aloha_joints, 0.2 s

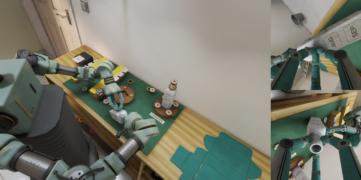R joints 89 34 -88 72 -76 95 93, 536 -97 195, -28 66 -70, 8 74 67, 23, tips 0 -19 146, 16 11 146, -17 10 146. L joints 48 18 -33 112 -149 110 136, 502 -9 168, 20 -69 -70, -24 66 -71, 1, tips 0 11 146, 6 -2 146, -6 -4 147. Torso joints 326. Base. Camera 492 -510 898, 14 65 -75, 99 -16 4
[0.830, 0.320, -0.572, 1.955, -2.603, 1.924, 2.367, 0.00, 0.000, 0.011, 0.146, 0.006, -0.002, 0.146, -0.006, -0.004, 0.147, 1.545, 0.600, -1.541, 1.261, -1.323, 1.664, 1.626, 0.16, 0.000, -0.019, 0.146, 0.016, 0.011, 0.146, -0.017, 0.010, 0.146, 0.326, 0.000, 0.000, 0.000]

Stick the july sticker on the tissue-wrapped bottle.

[0.842, 0.329, -0.600, 1.948, -2.589, 1.901, 2.386, 0.00, 0.000, 0.009, 0.145, 0.002, -0.001, 0.144, -0.001, -0.001, 0.144, 1.543, 0.598, -1.542, 1.261, -1.322, 1.664, 1.624, 0.06, 0.002, 0.000, 0.136, -0.009, -0.002, 0.130, 0.008, -0.003, 0.130, 0.327, 0.000, 0.000, 0.000]
